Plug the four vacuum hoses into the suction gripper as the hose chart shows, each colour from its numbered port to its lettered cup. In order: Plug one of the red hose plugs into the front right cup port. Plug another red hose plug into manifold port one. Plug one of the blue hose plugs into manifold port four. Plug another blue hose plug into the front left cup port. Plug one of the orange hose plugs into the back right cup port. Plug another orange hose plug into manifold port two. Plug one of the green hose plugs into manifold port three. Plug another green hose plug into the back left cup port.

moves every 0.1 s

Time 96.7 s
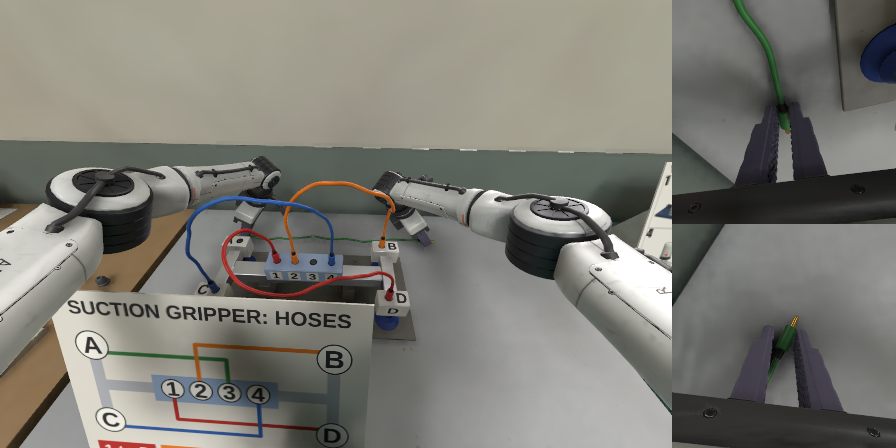C543 R569631369557581513522500403019e566553298 L427631374456589509480500402013e429546303 E502543

hold
R499501501
R499501501500500500496
hold
hold
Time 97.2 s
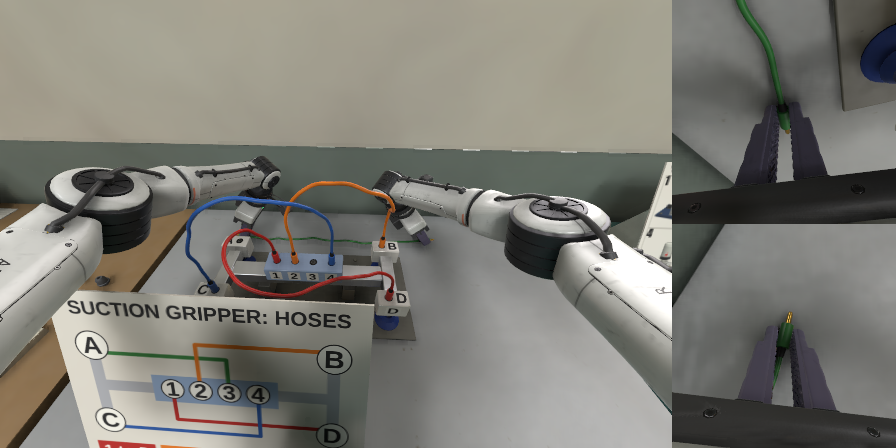C543 R569631369557581513522500403015e566553298 L427631374456589509480500402013e429546303 E502543

R499501500500500500493
R499501500500500500493
R500501500500500500494
R500501500500500500494
R500501500500500500494
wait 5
R500487500 L500488500
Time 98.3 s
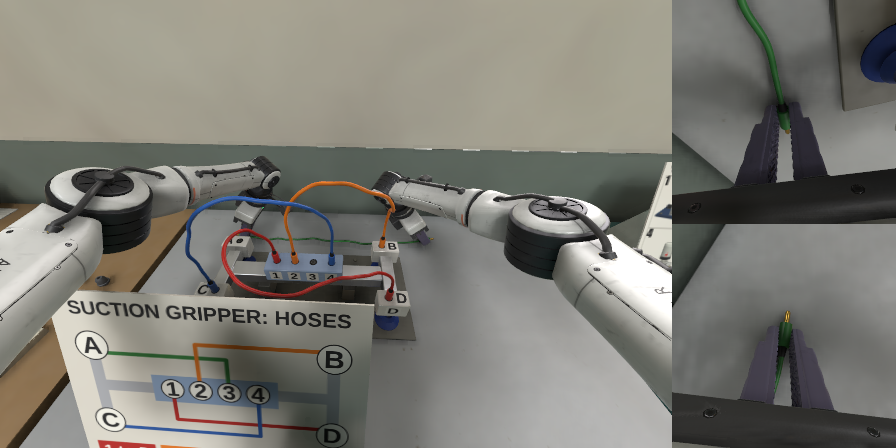C543 R569631369557581513522500403013e566553298 L427631374456589509480500402013e429546303 E502543

R499471499500500501500e511480502 L500473500e492480501
R496456497499500502500e513471502 L500459499500500498500e488471500
R492450495497499504500e513469500 L500453496499500496500e484470497
R485449493495497509500 L502452495499499491500e479470494
R479451490492496513500 L503455493499498486500
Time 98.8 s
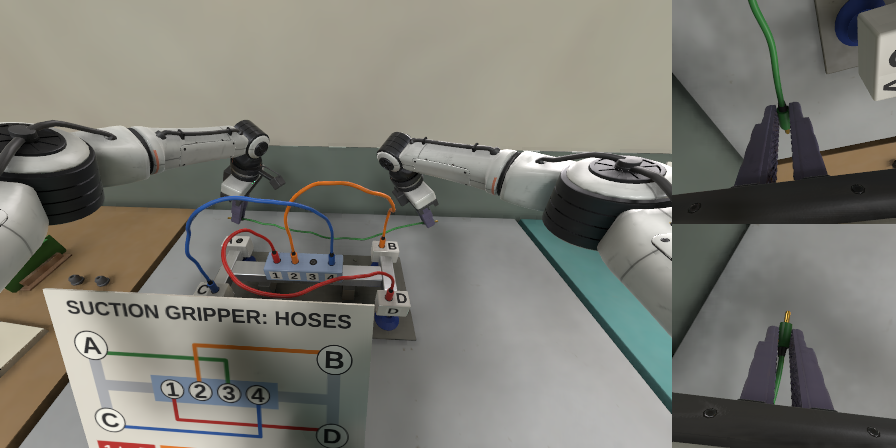C543 R565608367550586512525499403013e574539298 L428610373462592509481501402013e420532301 E502543

R474454486490494516500 L504458491498498483500
R468459483489493519500 L505461490498498480500
R464465482488493520500 L505467488498497479500
R462471481488493520500 L505473488498498478500
R460477480488493520500 L505478487498498478500
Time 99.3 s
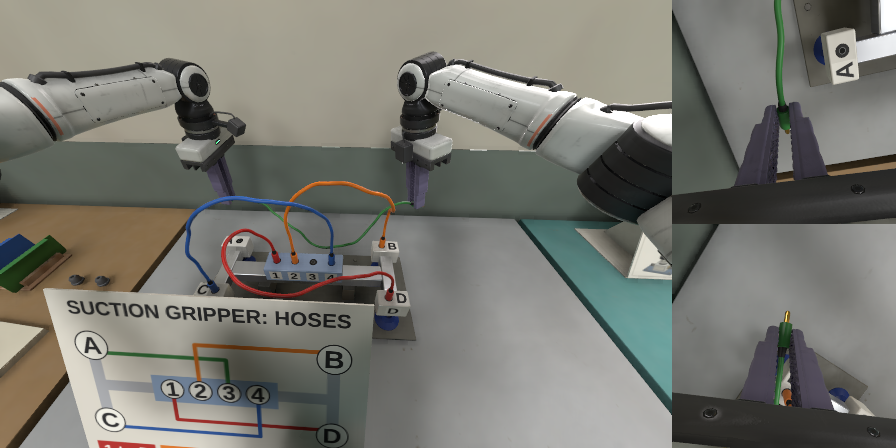C543 R547586357516599497540491409013e576529297 L430590367499600505486505401013e404524294 E502543

R459481479488493521500 L505483487498498478500e474501485
R458485478488493521500 L505487486498499477500
R458489478488493521500e492504502 L505489486498499477500
R457492477488493520500e493507501 L504493486497499477500
R456494477489493520500e492513503 L504496485497499476500
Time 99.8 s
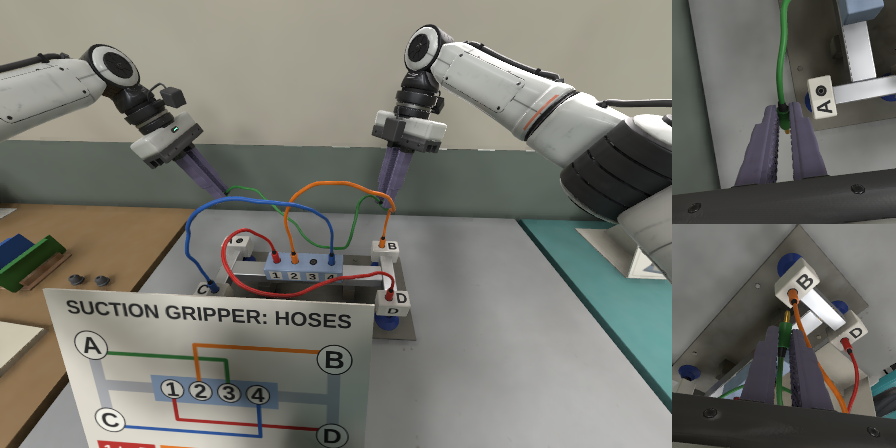C543 R523578345479595475556490418013e572531298 L433582359541591502491506401012e389528285 E502543

R456498477488493521500e491516502 L505499485497499475500
R456502476488493521500e490519503 L505502485497500475500
R458505477489493520500e489524503 L504506486497500476500
R459509477489493519500 L505510486496500476500
R461516478489494519500 L506517487496500476500
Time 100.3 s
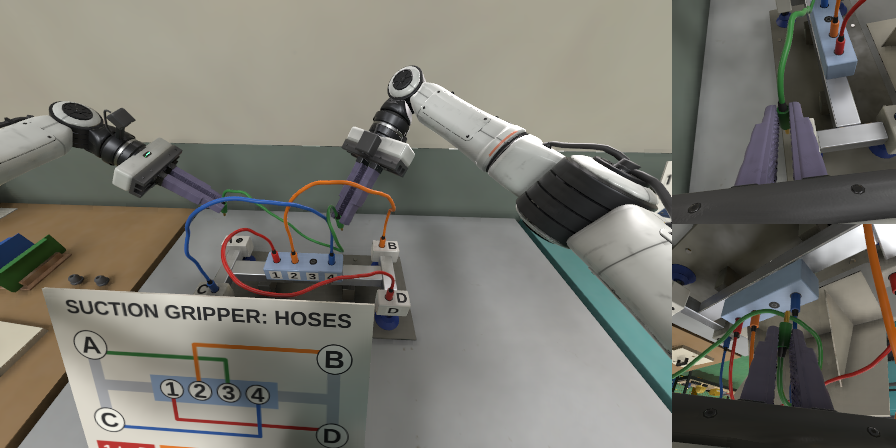C543 R499579332451573451569498428013e565542299 L435584351578563497494503400012e380541278 E502543

R465521480490495517500 L507523488497499479500
R476523485494497510500 L507526491498499487500e499529494
R486521491 L506524495499500496500e503522500
R494513496 L504515498
hold
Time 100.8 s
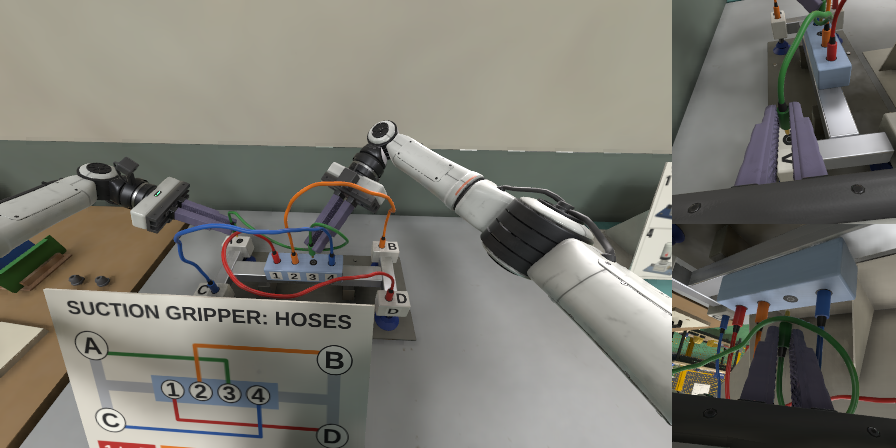C543 R487590325443559442573503432013e561554298 L438596347589545496495501400012e380554275 E502543

R501500500 L500501500
R501500500500500500500
hold
hold
hold
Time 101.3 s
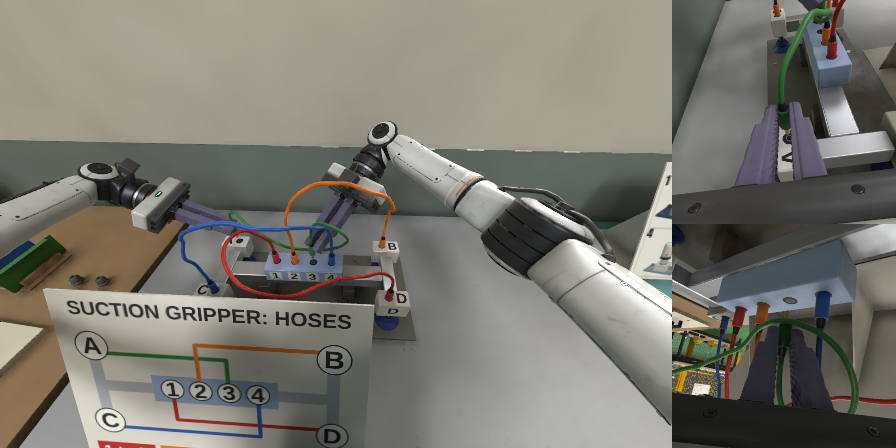C543 R487590325443559442573503432013e561554298 L438596347589546496495501400012e380554276 E502543

hold
hold
hold
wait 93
R500503499 L500503499
R500507499 L501507499
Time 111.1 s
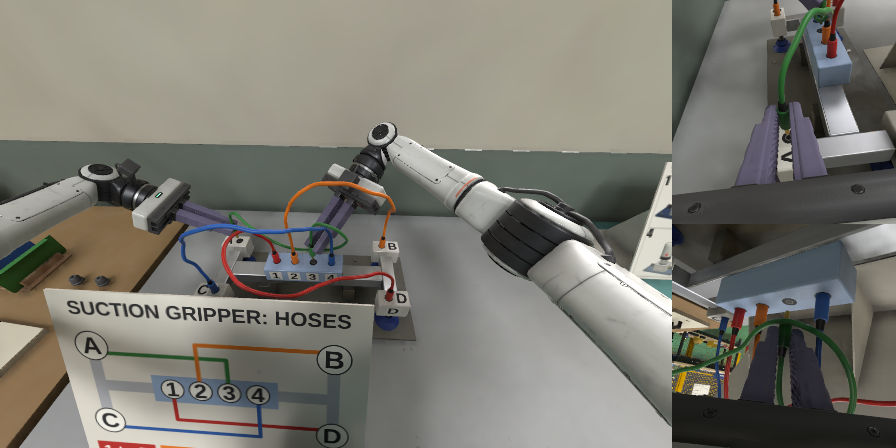C543 R487591325443559442573503432013e561555298 L438597347589546496495501400012e380554275 E502543

R500507499 L501507500e502508500
R500506500 L500506500e502508500
R500506500 L500506499
R499506500 L500505500
R499504500 L500504500
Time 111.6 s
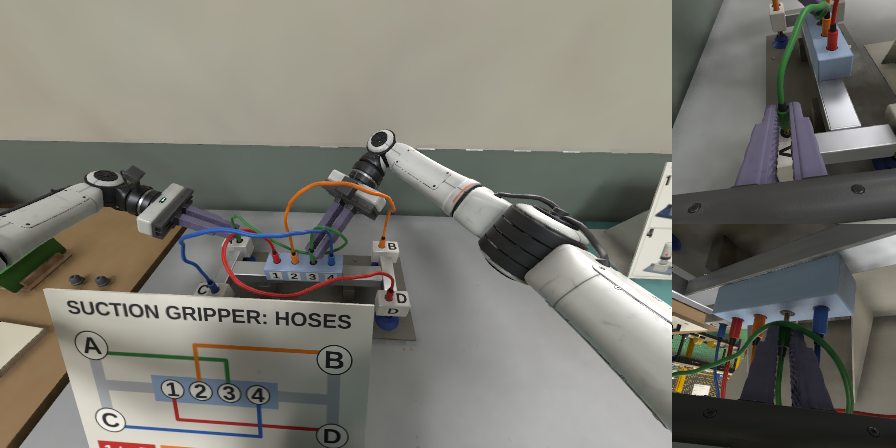C543 R487595325443559442573503432013e561556298 L439600347589546496495501400012e381557276 E502543

hold
hold
R500501500
hold
hold
R500504500 L500504500
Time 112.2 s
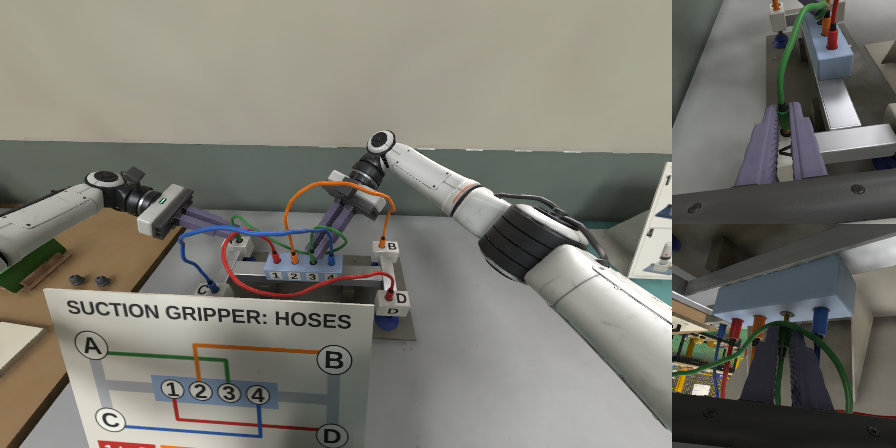C543 R487595325443559442573504432013e561556298 L439601347589545496495501400012e381557276 E502543

R500508500 L499508500
R500511500 L499511500
R500513500 L500511500
R500512500 L500511500
R500512500 L500512500
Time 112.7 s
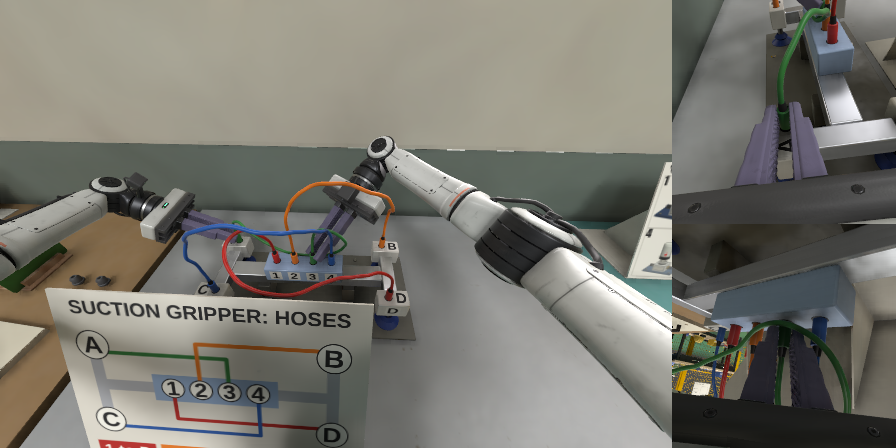C543 R487598325443558442573504432013e560558298 L438603347590544496495502400012e382559276 E502543

R500510500
hold
R500506500 L500506500
R500502500 L500502500
R500499500 L500500500
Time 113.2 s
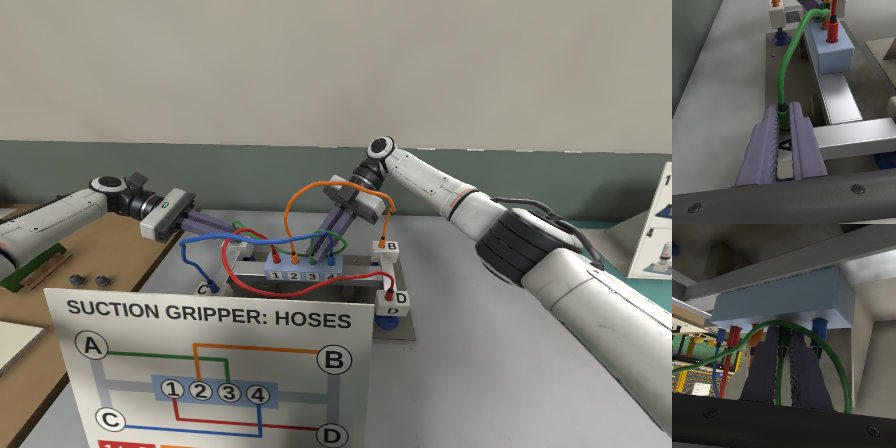C543 R487597325443558442573504432013e560558297 L439603347589545496495501400012e382559276 E502543

R500498500 L500498500
R500497500
hold
hold
R500497500500500501514 L500498500500500500515
R500497500500500501510 L500498500500500500511
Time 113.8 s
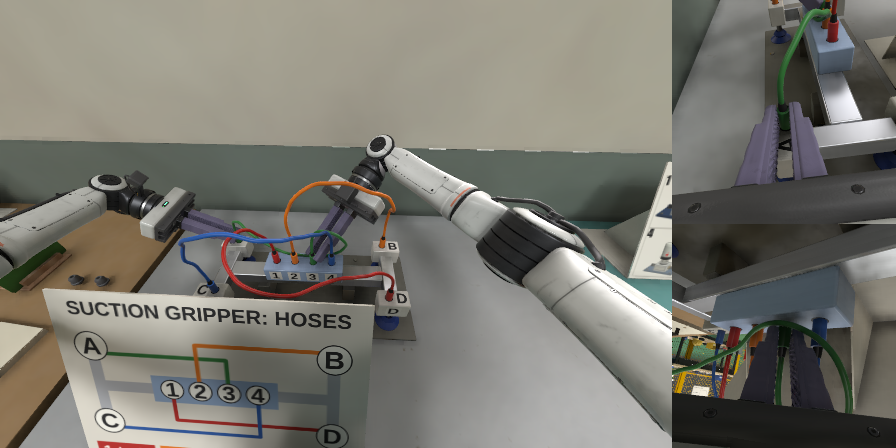C543 R487597325444559442573503432013e560558297 L439603347589546496495500400012e382559276 E502543

hold
hold
hold
hold
hold
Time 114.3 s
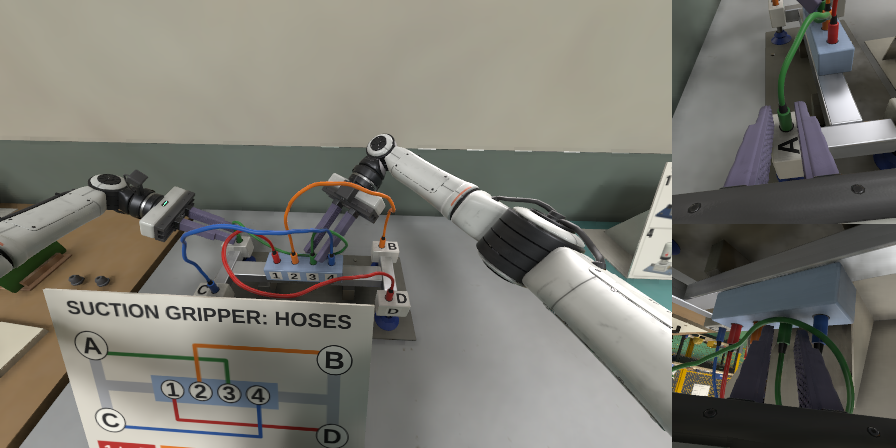C543 R487597325443559442573504432023e560557297 L439603347589546496495501400023e382558276 E502543

hold
hold
hold
R501499501 L499499500
R508492508 L491495500
R515481516 L481490500
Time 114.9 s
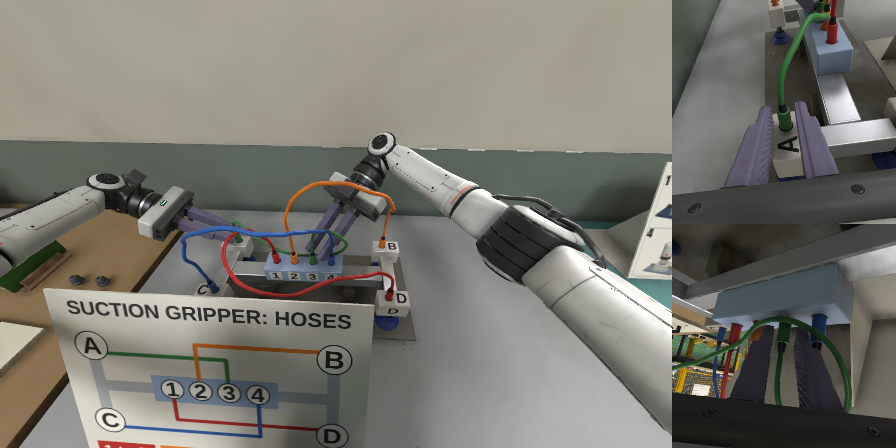C543 R489595327443559442573504432023e559556298 L437602347589546496495500400023e381558276 E502543

R518469521500503501500 L473485500
R517460523500507503500 L469481499
R511457521500513506500e527487502 L472481498
R504457516499517508504e548499496 L477483497500499500504
R499455511499520510500e554509492 L482484496
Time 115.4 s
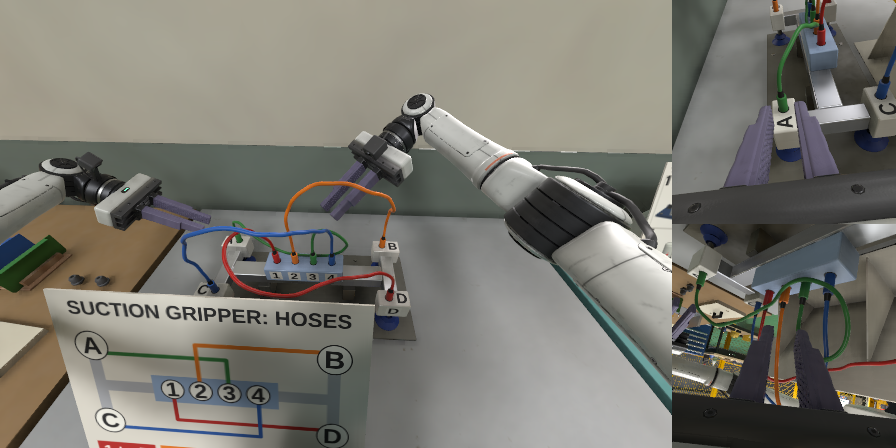C543 R495574338429553454559509419023e568547298 L422592346589546497496501400023e381554276 E502543

R494451508499522511522e551511489 L483484495500499499521
R491447506499522511500 L484484494
R489445504498521511532 L485484494500499500527
R487444501498519510500 L487484493
R485445498499516508507e520490492 L489485493499499500507
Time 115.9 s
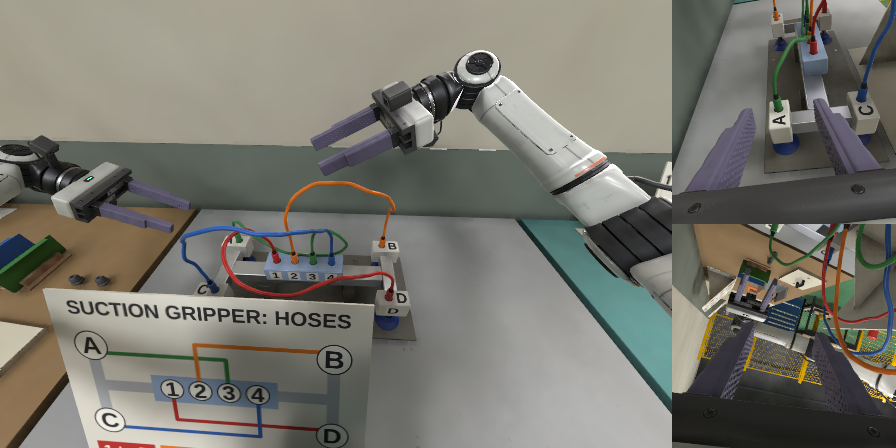C543 R490544341408537487520515403063e590550292 L413583343589545498498501400063e377550273 E502543

R483445496500513507500e511483497 L491486493
R482447494500509506500e501481500 L493487493e494491493
R484456493499506504500e498480502 L495489494
R487468494 L497491495
R493482496
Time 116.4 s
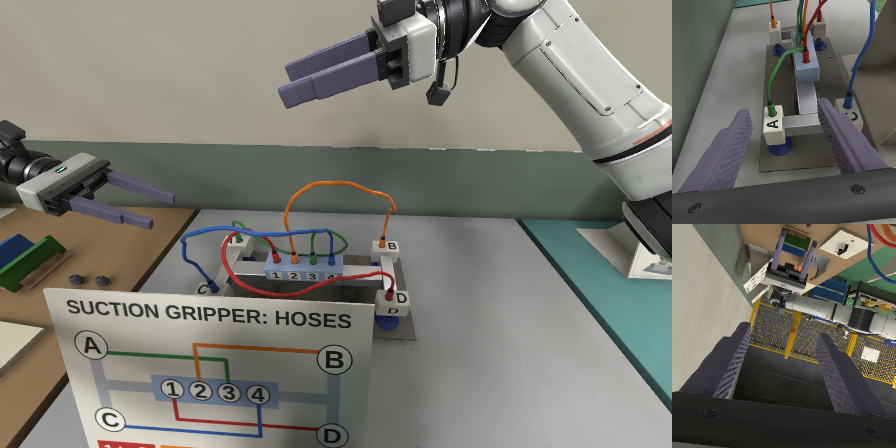C543 R482519338405530502502515401070e591539292 L410577340589545499499500400070e374547270 E502543

L500498499
hold
R500500500 L500500500
hold
hold
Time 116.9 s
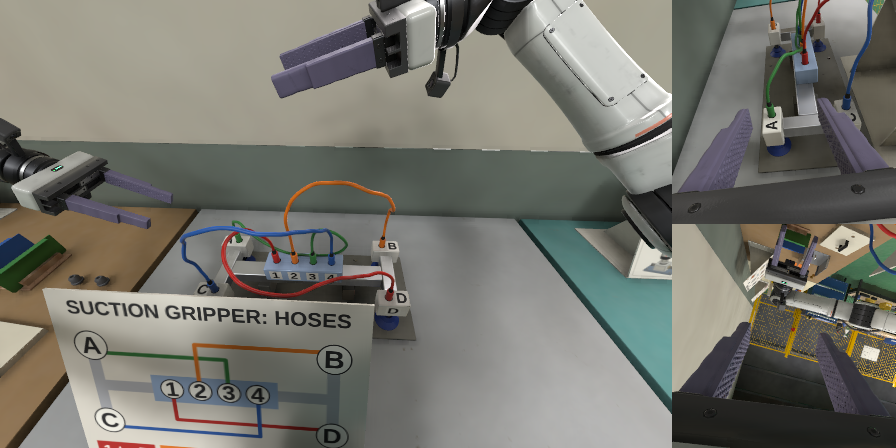C543 R481517337404529502503515401070e591538292 L410576339589545499499500400070e374547269 E502543

hold
hold
hold
hold
hold
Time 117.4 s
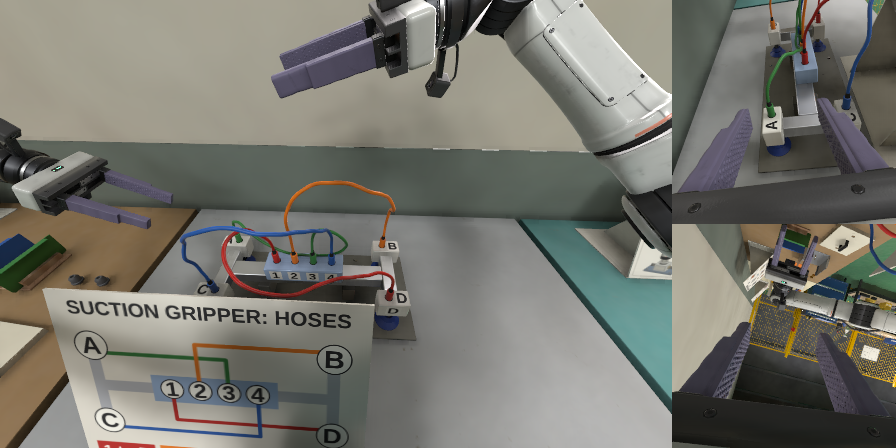C543 R481517337404529502503515401070e591538292 L410576339589545499499500400070e374547269 E502543

done
